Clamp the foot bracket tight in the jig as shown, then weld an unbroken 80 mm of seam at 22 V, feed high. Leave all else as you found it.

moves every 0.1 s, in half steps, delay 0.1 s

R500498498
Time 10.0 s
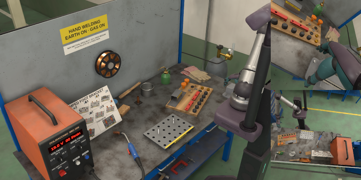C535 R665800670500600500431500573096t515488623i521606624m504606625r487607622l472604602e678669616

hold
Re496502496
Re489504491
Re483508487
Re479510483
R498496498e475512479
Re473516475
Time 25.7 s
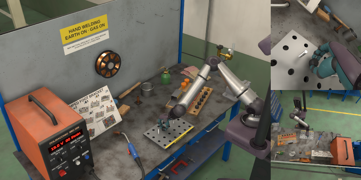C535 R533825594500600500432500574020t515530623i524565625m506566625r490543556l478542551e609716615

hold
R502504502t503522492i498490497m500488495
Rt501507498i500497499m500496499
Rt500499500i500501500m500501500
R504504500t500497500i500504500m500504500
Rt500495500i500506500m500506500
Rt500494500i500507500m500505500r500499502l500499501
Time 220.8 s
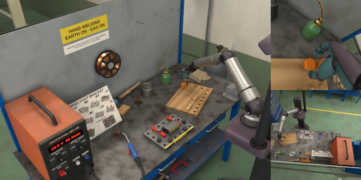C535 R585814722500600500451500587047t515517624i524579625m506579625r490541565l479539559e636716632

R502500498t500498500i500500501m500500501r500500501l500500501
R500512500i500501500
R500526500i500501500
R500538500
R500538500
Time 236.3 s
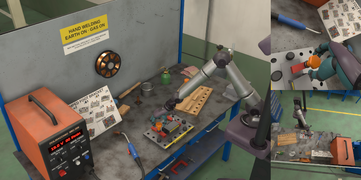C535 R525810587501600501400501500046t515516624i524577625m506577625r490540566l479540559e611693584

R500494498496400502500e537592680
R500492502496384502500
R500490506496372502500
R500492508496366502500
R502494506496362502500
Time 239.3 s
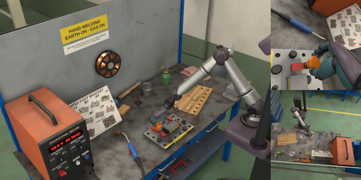C535 R524810586500600499400500495034t515523624i524571625m506572625r490542556l478542551e613694592

R504500504502572500500r499501499e463478322
R504500506502570498500
R504500506502572500500
R504500504502580498500e470532307
R504500504504588498500
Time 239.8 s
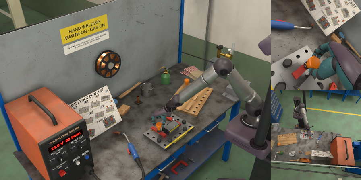C535 R524810586500600498409500542034t516523624i524571625m507572625r489543556l478542551e607692563

R504500506504596498500
R504498504504610498500e473596335
R504498504504624498500
R504498504504636498500
R504498504502640498500i498482495m499485495
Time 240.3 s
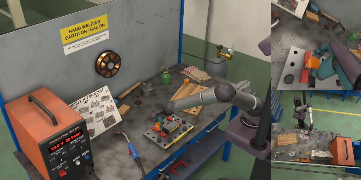C535 R524810587499600499466501594034t517521624i524570625m507570625r489543556l478542551e602706527

R506498502502640498500
R506498502500638496500
R506498502500626496500
R506498502500608496500
R506498500500572496500
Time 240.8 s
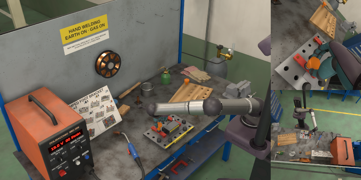C535 R524810587498600500561501579034t514521624i525568625m506570625r489543556l478542551e588728526

R506498500498538496500
hold
hold
hold
Rt505529491i497487496m500488495
Rt502512498i499495499m500495499
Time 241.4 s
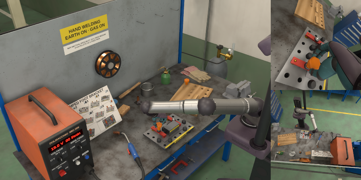C535 R524810587499600500578501562034t513521624i525569625m506571625r489543556l478542551e583734534

Rt500499500i500501500m500501500
Rt500497500i501503500m500503500
Rt500496500i500505500m500505500
Rt501495500i500507500m500507500r500498503l500500502
Rt501497500i499505500m500503500r500498506l501498505
Rt501500500r500499505l500499503
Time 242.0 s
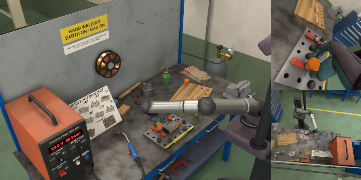C535 R524809587500600500578500562045t514515624i525574625m506576625r489542556l478542552e583734534

R504500500500498500500t501502500l501498505
R504500500500486500500r500500502
R504498500500466500500
R502498500500430500500r500500502l500500502
R502496500500396502500r500500502
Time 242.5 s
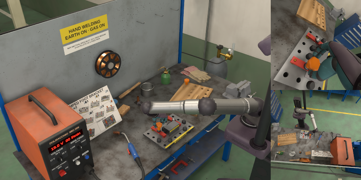C535 R524810587500600500573500568046t515516624i524577625m506577625r490541563l478539558e584733532

R504496500502374502500r500500502
R504496498502364502500r500500502
R504498500502360500500l501500500
R504498500502360500500
R506500500502364500500
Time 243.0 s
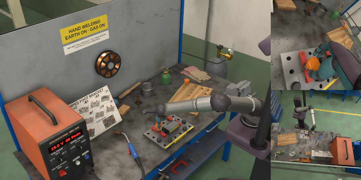C535 R524810587500600499494501600046t515516624i524577625m506577625r490541566l478539560e597716522

R506500500500372502500t500501500
R504498498500386502500
R500494498500404504500
R500492498500420504500
R500494498498428504500e525468665
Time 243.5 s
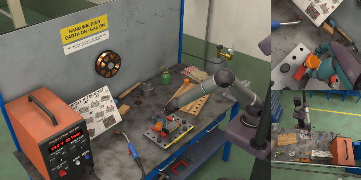C535 R525811587502600500418501557046t515516624i524577625m506577625r490541566l479539560e604695547

R502494498498430502500
R502494500498430502500
R500492502498430502500e540520682
R500492502498430502500e539536672
R500492502498418502500e541560676
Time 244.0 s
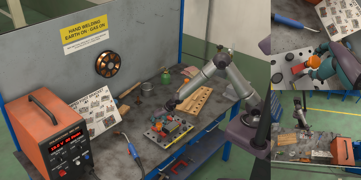C535 R525811587502600501400501507046t515516624i524577625m506577625r490541566l479539560e611692583

R500494500498402502500
R500492504496386502500
R500490506496374502500
R500492508496366502500
R500494506496362502500
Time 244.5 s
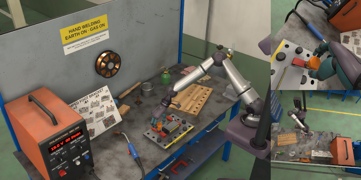C535 R524810586501600501422502438046t515517624i524577625m506577625r490541566l479539560e617711618

R502496506496366500500
R504498504496380500500
R506498502498404498500
R506498502498442498500
R504498502
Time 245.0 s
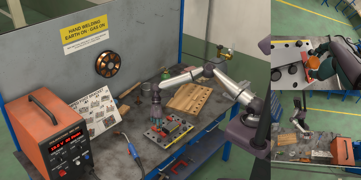C535 R524810587499600500503500400046t515517624i524577625m506577625r490541566l479539560e604734621

hold
R504498500500498500500t500510500i499490500m500490500
Rt500512500i499488500m500488500
R502498500t500508500i500492500m500498500
Rt501509498i499497499m500497498r500500499l500500499
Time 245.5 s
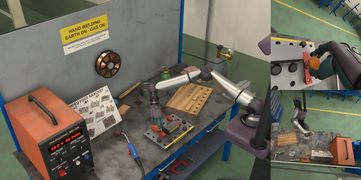C535 R524810587500600499515499401036t515521625i524572626m506573626r490541566l479539560e602736619

Rt502523493i498491497m500491495r500500497l500500497
Rt502530489i498485495m500485494l501500497
R502498500500506500500t502527491i498485496r500500497
R502498500500520500500t502529490i498482495m499482494r500500497l501501498
R502496500502546500500t502530490l501500498
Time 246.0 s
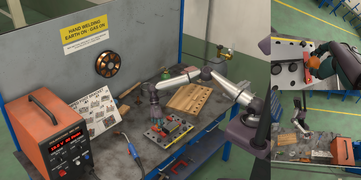C535 R524810587500600500514500401034t516524624i524572625m506573625r490540563l479539557e602736620

R502498500502584500500t503534488i497480495m499481494r500500497l500500498
R502498500500616502500l500500498
R502498502500634502500m500482494r500501497l500500498
R502498502500640502500l500501498
R502500502500640500500
